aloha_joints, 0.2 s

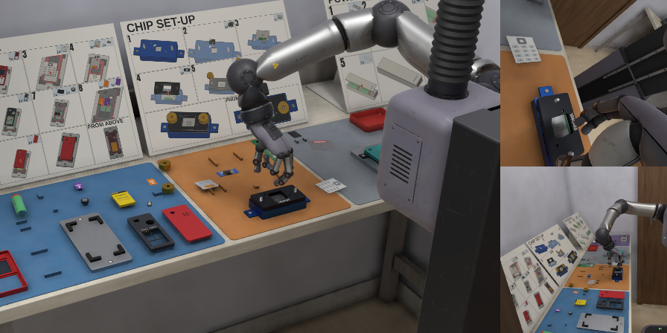R joints 106 5 65 85 130 85 45, 396 70 74, 16 11 -98, -91 -37 -19, 37, tips 13 14 105, 20 64 105, 5 63 105, -8 34 55. Torso joints 775. Base. Camera -739 948 872, 71 -52 -48, -57 -82 4
[1.848, 0.087, 1.141, 1.487, 2.269, 1.488, 0.791, 0.46, 0.013, 0.014, 0.105, 0.020, 0.064, 0.105, 0.005, 0.063, 0.105, -0.008, 0.034, 0.055, 0.775, 0.000, 0.000, 0.000]

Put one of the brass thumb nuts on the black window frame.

[1.905, 0.019, 1.145, 1.527, 2.096, 1.472, 0.606, 0.29, 0.013, 0.021, 0.104, 0.020, 0.060, 0.105, 0.005, 0.060, 0.105, -0.008, 0.034, 0.054, 0.775, 0.000, 0.000, 0.000]
